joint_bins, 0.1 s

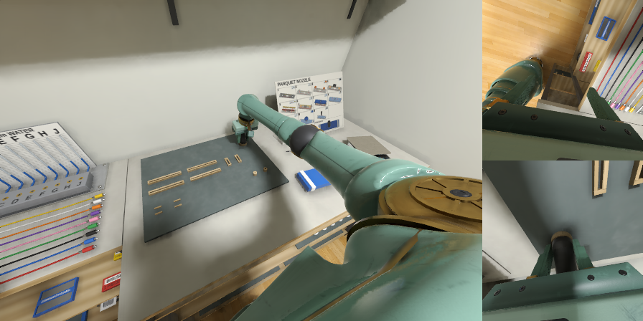R joints 71 35 -44 44 77 -92 39, 667 -443 41, 25 -6 -97, 20 98 -1, 38. L joints 102 76 -91 121 126 -110 -18, 409 355 161, 1 0 -100, 99 -15 1, 100. Torso joints 283. Base. Head -37 44. Camera 154 -49 521, 57 -43 -70, -60 -80 0

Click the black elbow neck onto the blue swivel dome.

128 132 129 136 132 120 134 68 128 128 128 128 128 128 128 233 128 128 128 128 128 128
